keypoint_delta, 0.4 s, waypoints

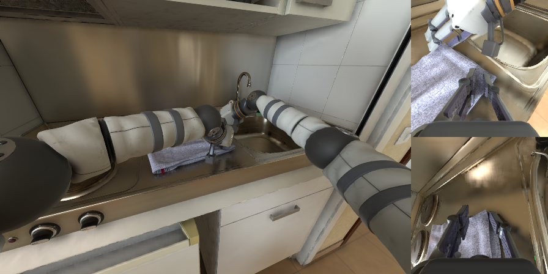R 23 259 605, -68 61 40, 73 62 29, 45. L 69 259 461, 30 64 71, 92 0 -39, 14. Camera 1196, 0 45 89, 100 0 0

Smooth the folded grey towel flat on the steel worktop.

R507469503497497499503502502 L500501500500500500500500500
